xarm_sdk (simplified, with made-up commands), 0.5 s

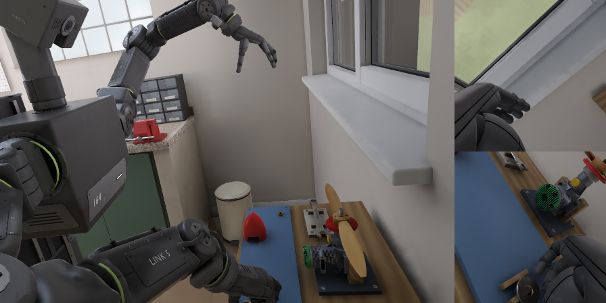R 414 -173 4, 0 0 -100, 93 36 -1, 25, tips 13 13 91, 13 66 91, 5 37 62, -8 34 55, -18 33 50. L 480 305 387, 0 0 -100, -100 0 0, 81, tips 13 10 103, 18 -89 104, 3 -90 105, -11 -90 102, -24 -88 86. Base. Camera 450 -599 448, -9 94 -31, 99 5 -15
right.set_servo_cartesian([414.1, -172.7, 3.7, -179.7, 0.2, 111.2])
right.set_gripper_position(268)
right.move_thumb(13.1, 13.1, 90.6)
right.move_index(13.2, 65.6, 91.3)
right.move_middle(5.5, 36.5, 62.3)
right.move_ring(-8.2, 33.5, 55.1)
right.move_little(-18.2, 32.8, 49.7)
left.set_servo_cartesian([480.3, 304.9, 386.5, 179.9, 0.0, -90.0])
left.set_gripper_position(850)
left.move_thumb(12.6, 10.3, 103.3)
left.move_index(17.7, -89.0, 104.3)
left.move_middle(3.3, -89.5, 105.2)
left.move_ring(-10.6, -90.1, 102.1)
left.move_little(-23.6, -87.9, 85.7)
base.move(0.0, 0.0, 0.0)

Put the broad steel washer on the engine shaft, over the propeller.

right.set_servo_cartesian([414.1, -172.5, 1.3, -179.8, 0.2, 111.2])
right.set_gripper_position(213)
right.move_thumb(14.1, 17.1, 90.6)
right.move_index(14.2, 60.6, 91.3)
right.move_middle(5.5, 36.5, 62.2)
right.move_ring(-8.2, 33.5, 54.7)
right.move_little(-17.9, 32.9, 49.1)
left.set_servo_cartesian([480.4, 305.0, 386.4, 179.8, -0.1, -90.0])
base.move(0.0, 0.1, 0.0)
